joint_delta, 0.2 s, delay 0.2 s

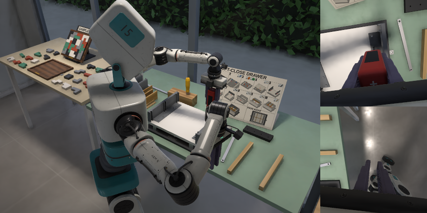R joints 107 82 -85 123 -75 107 113, 329 -360 214, 0 0 -100, -94 -35 0, 18. L joints 101 11 -94 60 100 -94 -101, 561 65 185, 0 0 -100, 50 -87 0, 42. Torso joints 401. Base. Camera -115 -1039 1027, 27 79 -56, 94 -35 -4

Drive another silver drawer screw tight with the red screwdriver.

R500498500497500500499500 L491503498506497510502490 B500500500
